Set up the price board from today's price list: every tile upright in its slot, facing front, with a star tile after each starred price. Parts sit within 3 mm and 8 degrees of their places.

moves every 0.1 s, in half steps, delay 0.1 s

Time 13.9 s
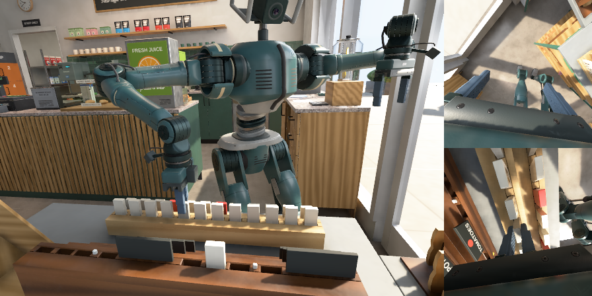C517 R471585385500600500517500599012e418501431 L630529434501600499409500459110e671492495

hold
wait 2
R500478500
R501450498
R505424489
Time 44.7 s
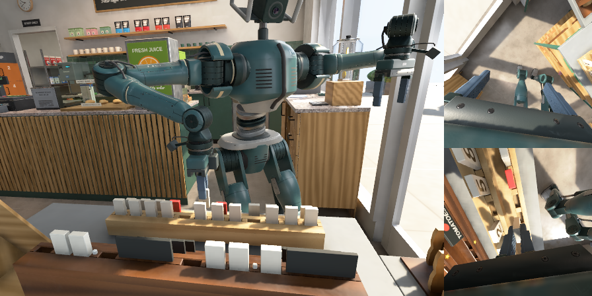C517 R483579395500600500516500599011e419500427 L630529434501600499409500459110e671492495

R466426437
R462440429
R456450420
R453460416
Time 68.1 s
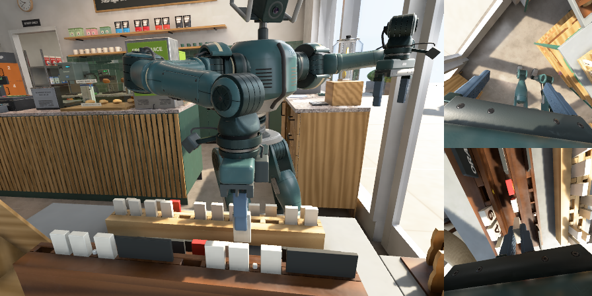C517 R506562335501600500516500599011e455497390 L630529434501600499409500459110e671492495

R500538503
R499552502499500502500
R498554499
R500546500
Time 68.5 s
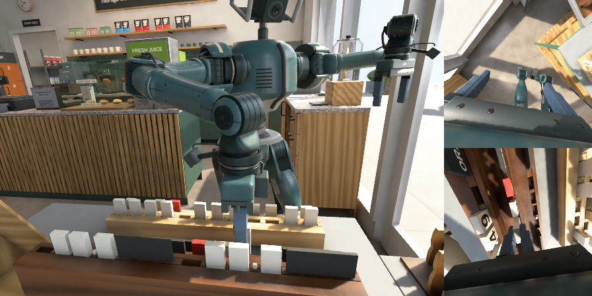C517 R506572335500600500516500599011e456501390 L630529434501600499409500459110e671492495

R500532500
R500526500
R499524502
R499516502
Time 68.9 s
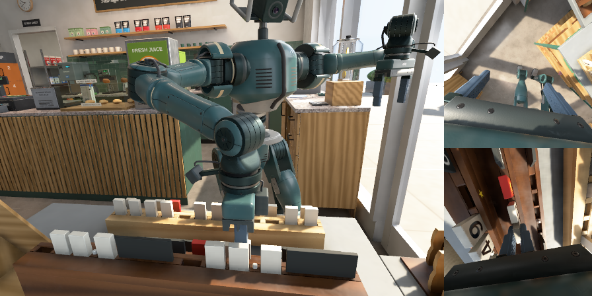C517 R506577335500600500516500599011e457503390 L630529434501600499409500459110e671492495

hold
hold
R500500500502500501515
hold
hold
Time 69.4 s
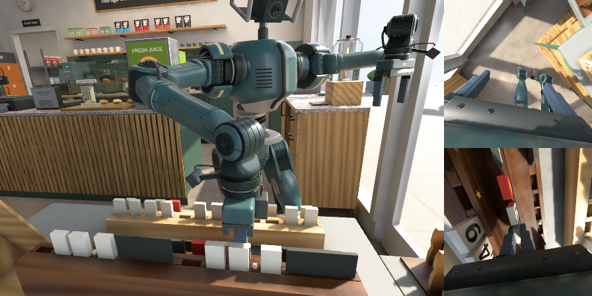C517 R506578335500600500516500599012e457504390 L630529434501600499409500459110e671492495

hold
R502488501
R502468501
R507444507
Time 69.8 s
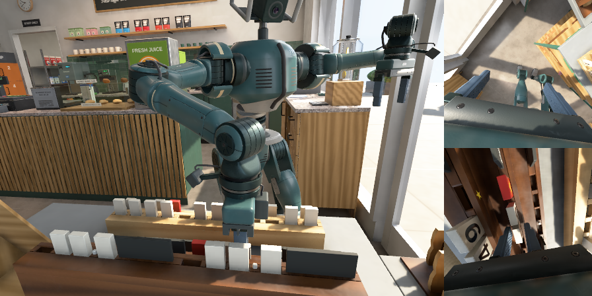C517 R506578336500600500516500599026e457504390 L630529434501600499409500459110e671492495

R520426521
R537432541
R555460561
R563490573e505490496
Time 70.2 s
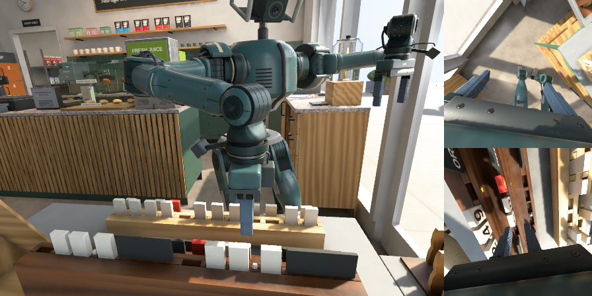C517 R510565340500600500516500599026e455499390 L630529434501600499409500459110e671492495

R568510577e510498492
R568524577501500498500e518504491
R567530576e525510488
R565532575e532508486
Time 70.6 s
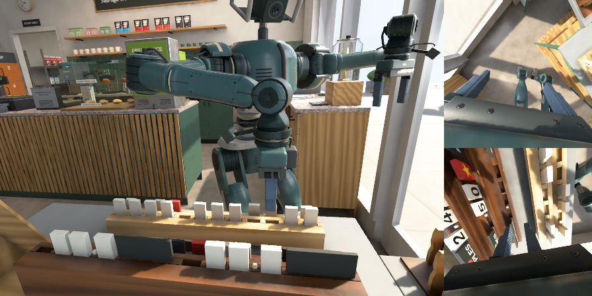C517 R524565356499600500516500599026e457498389 L630529434501600499409500459110e671492495

R562536572
R552536558
R536534540
R518524520
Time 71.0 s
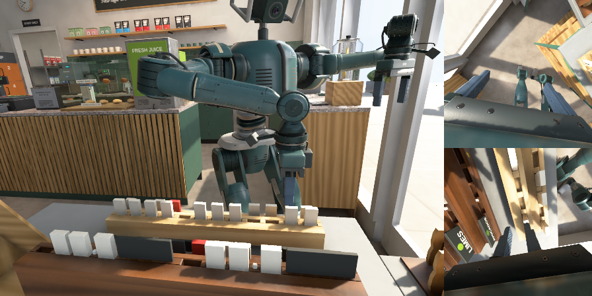C517 R537574372499600500516500599026e466501386 L630529434501600499409500459110e671492495

R508512510
hold
hold
hold
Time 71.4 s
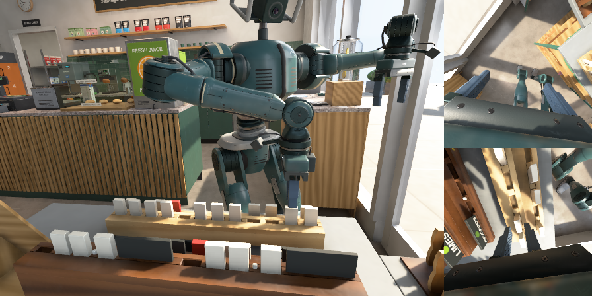C517 R539576374500600500516500599026e467502386 L630529434501600499409500459110e671492495

R498510499
R498522499
R500530500
R501532498
R500528500
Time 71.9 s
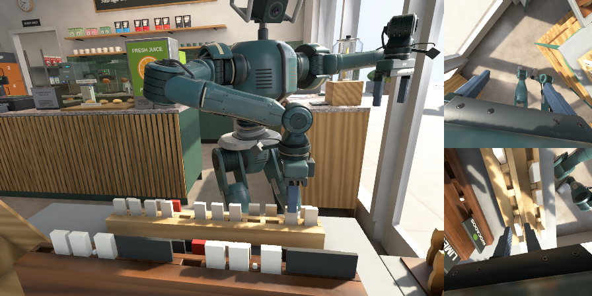C517 R539580374499600500516500599026e467504386 L630529434501600499409500459110e671492495

R499522502500500500474
R500514500
hold
hold
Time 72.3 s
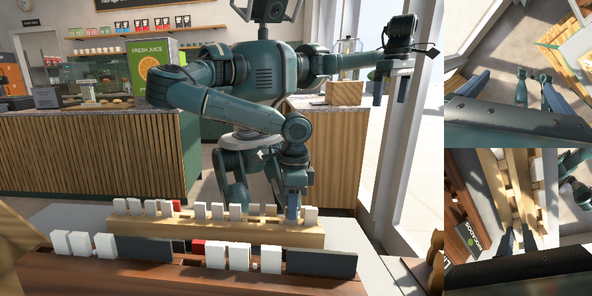C517 R539585374500600500516500599012e468506386 L630529434501600499409500459110e671492495

hold
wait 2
R498478499
R497454493
R486438468
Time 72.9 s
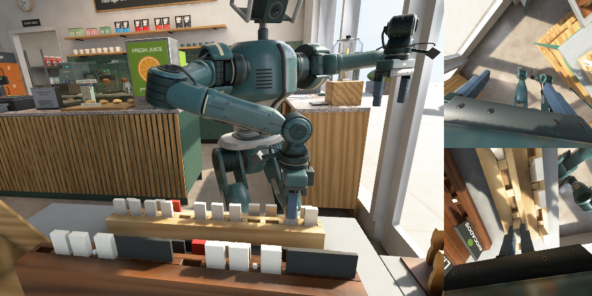C517 R538582374500600500516500599011e467504386 L630529434501600499409500459110e671492495

R470436442
R459444423
R455454415
R451462410
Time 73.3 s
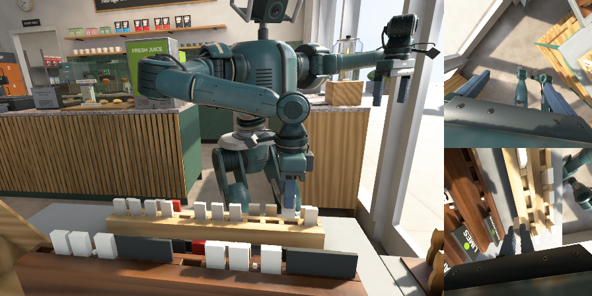C517 R533570363500600500516500599011e463500387 L630529434501600499409500459110e671492495

R451466410
R452468411
R455476415e511488498
R465490434
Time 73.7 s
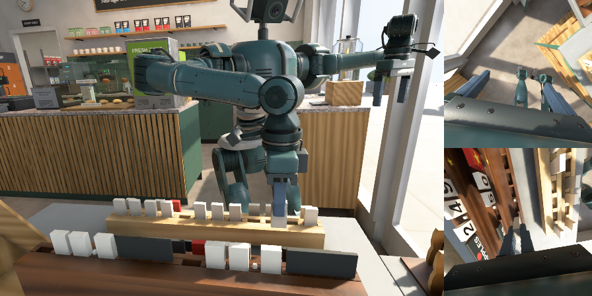C517 R523563344500600501516499599011e462498387 L630529434501600499409500459110e671492495

R476502454
R488508479
R496504492
hold
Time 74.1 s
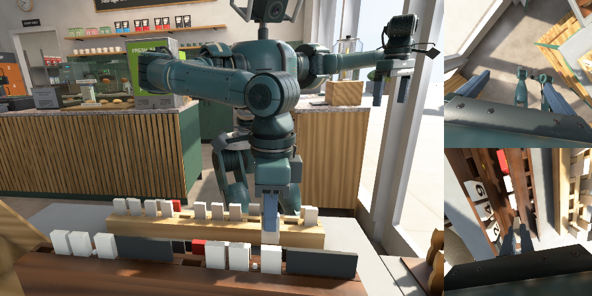C517 R518562334500600501516499599011e465498386 L630529434501600499409500459110e671492495

hold
R502518501
R502536501498500499500
R500550500
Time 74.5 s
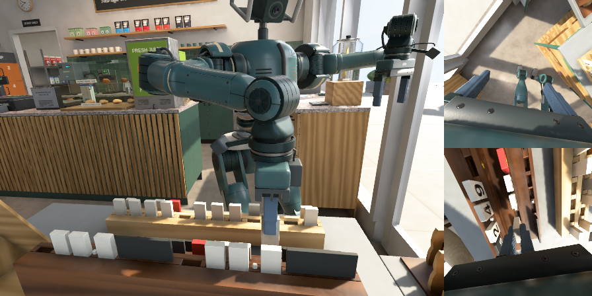C517 R518564333500600500516500599011e465498386 L630529434501600499409500459110e671492495

R498552499
R500544500
R502534501
R499526502
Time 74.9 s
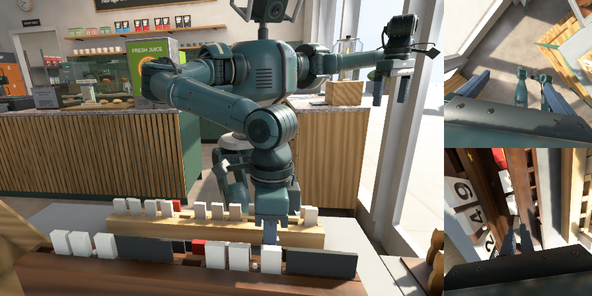C517 R518575333501600500516500599011e466503386 L630529434501600499409500459110e671492495

R499524502
R500516500
hold
hold
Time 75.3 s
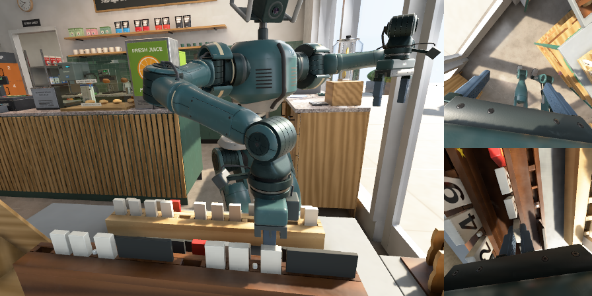C517 R518578333501600500516500599011e466505386 L630529434501600499409500459110e671492495

R500500500500500500515
hold
hold
hold
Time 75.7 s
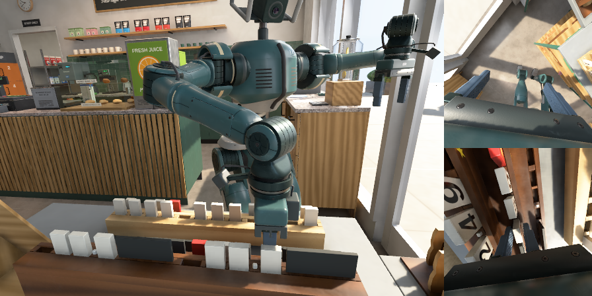C517 R518578333500600500516500599026e466505386 L630529434501600499409500459110e671492495

R500486500
R502462501
R505440518
R511430544
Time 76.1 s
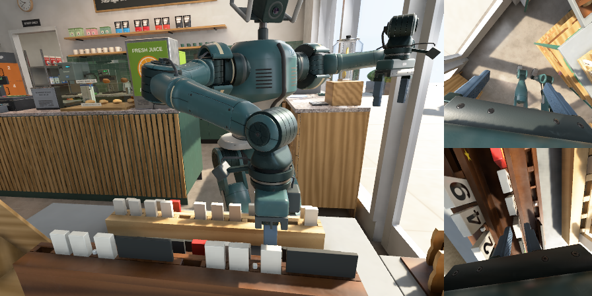C517 R518573334501600500516500599026e466503386 L630529434501600499409500459110e671492495

R516446572
R521478595e461482514
R523512606e468494514
R525532608e478506511
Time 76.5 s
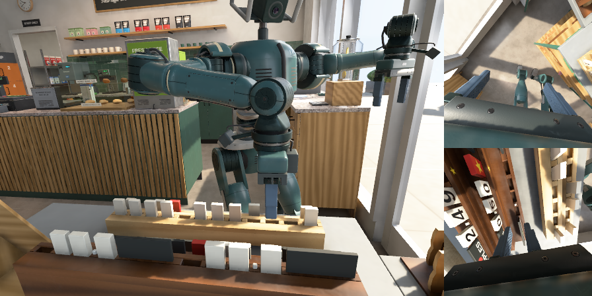C517 R521565350500600499516501599026e458498389 L630529434501600499409500459110e671492495

R523540606e488512506
R523542606
R523546604503500500500
R522548598
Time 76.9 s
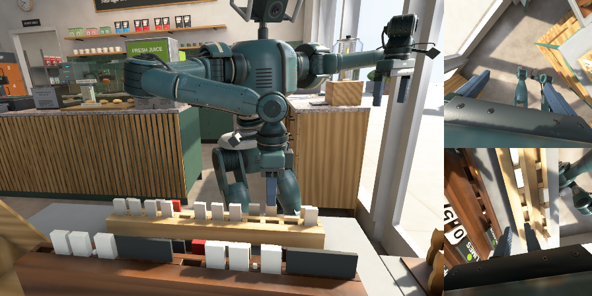C517 R526573373500600499516501599026e455500391 L630529434501600499409500459110e671491495

R519546584
R512540560
R508530535
hold
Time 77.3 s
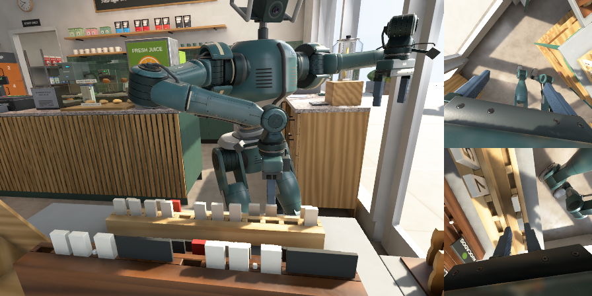C517 R529583389500600500516500599026e457506390 L630529434501600499409500459110e671491495

hold
hold
hold
R501510498
R500522497
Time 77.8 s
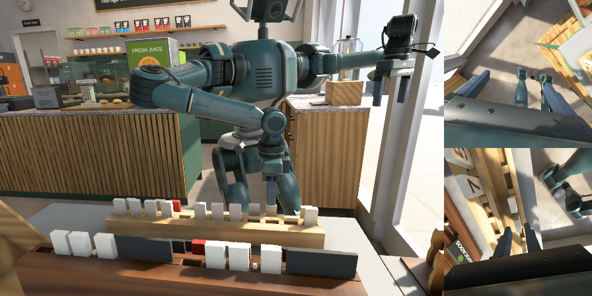C517 R529583389500600500516500599026e457506390 L630529434501600499409500459110e671491495

R500532500
R500536500
R500530500
R500522500502500501474
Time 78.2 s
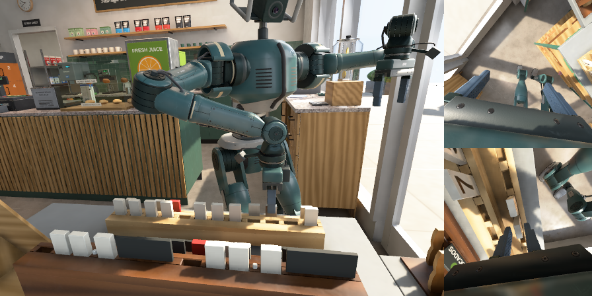C517 R530590389500600500516500599026e459509389 L630529434501600499409500459110e671491495

R500512500
R500506500
hold
hold
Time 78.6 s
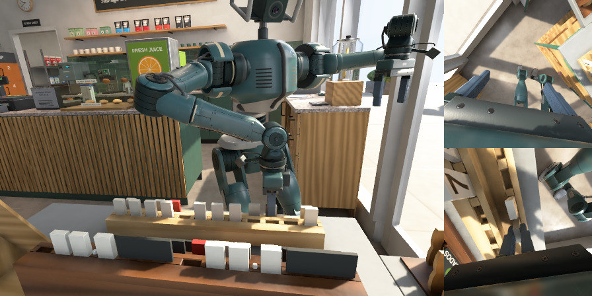C517 R530592389499600501516500599011e459510389 L630529434501600499409500459110e671491495

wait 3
R500478500e497482498
R498450499
R491420496
R478406490500500500500
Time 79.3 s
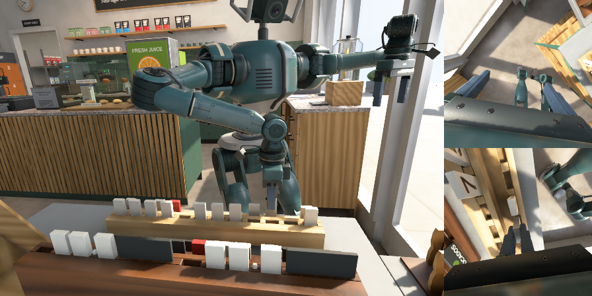C517 R529583389499600500516500599011e457505390 L630529434501600499409500459110e671492495

R459404481
R441414476
R423430471
R412444465
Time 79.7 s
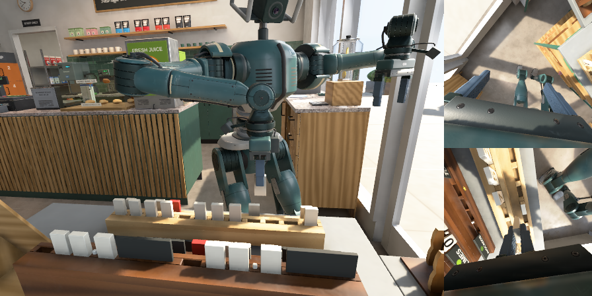C517 R517564384500600500516500599011e444498397 L630529434501600499409500459110e671492495

R404460462
R401474460499500502500
R398482458
R397490460
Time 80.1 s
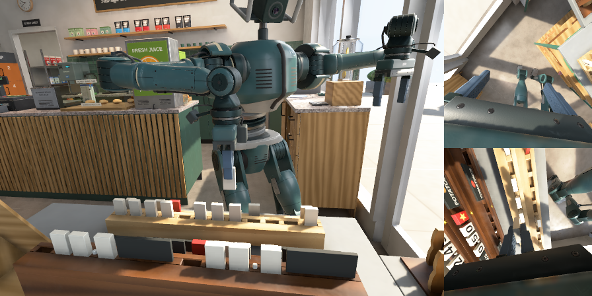C517 R499558376500600500516500599011e432497407 L630529434501600499409500459110e671492495

R397496460
R395500458
R395502458
R395504458
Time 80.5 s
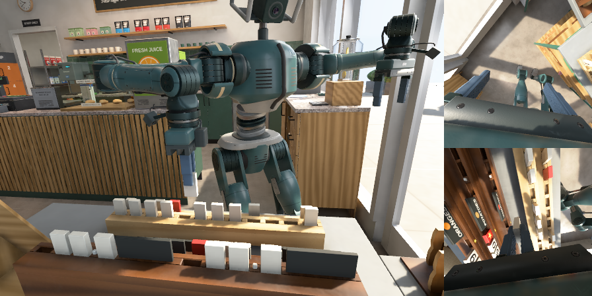C517 R477557367500600500516500599011e424498419 L630529434501600499409500459110e671492495

R398504458
R397504460
R397506460
R397508460500502500500
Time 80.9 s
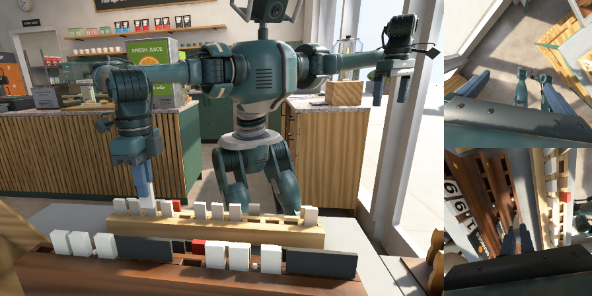C517 R455558358501600501516499599011e420498425 L630529434501600499409500459110e671492495

R398510461
R406512464
R426516470
R452518478
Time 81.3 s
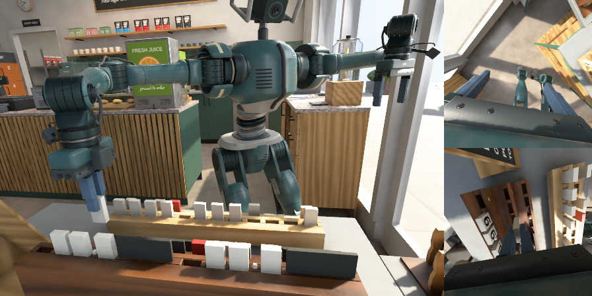C517 R434560350501600501517499599011e421498424 L630529434501600499409500459110e671492495

R478512490
R495504497
hold
hold
R500518500
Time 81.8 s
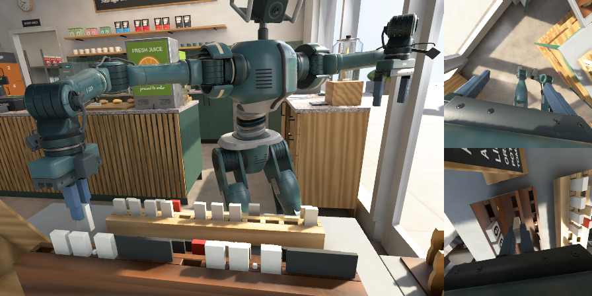C517 R430562348501600500517500599011e422499422 L630529434501600499409500459110e671492495

R498536499500498500500
R498550499
R500552500
R500544500
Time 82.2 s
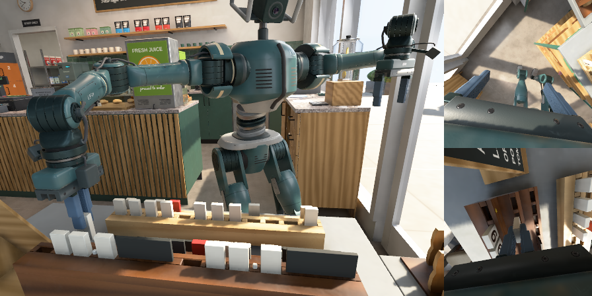C517 R430569348501600500516499599011e422499421 L630529434501600499409500459110e671492495

R501532498
R500526500
R500522500
R500512500
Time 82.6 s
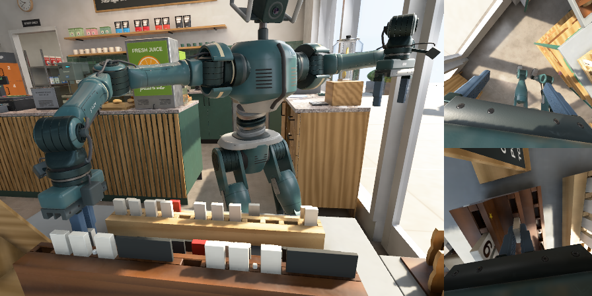C517 R430577348501600500516499599011e423500420 L630529434501600499409500459110e671492495

hold
hold
R500500500500500500515
hold
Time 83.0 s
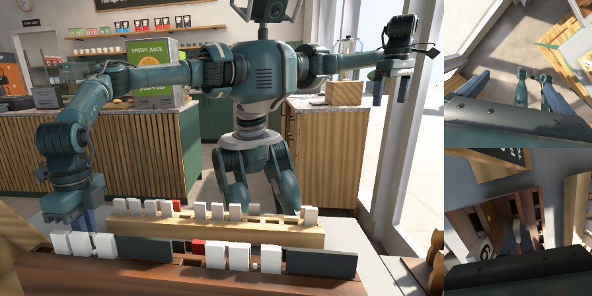C517 R430579348501600500516500599011e424501419 L630529434501600499409500459110e671492495

hold
hold
R502496501
R502480501
